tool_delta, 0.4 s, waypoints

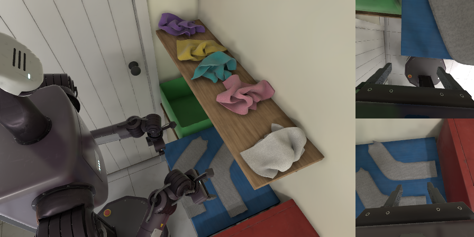R 79 854 315, 53 82 21, 37 0 -93, 60. L -135 956 550, 0 100 0, 38 0 -93, 110. Base. Camera 1800, -4 79 61, 100 5 0

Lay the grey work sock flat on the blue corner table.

R508511523500491500490 L563524486500506500460 B500500500
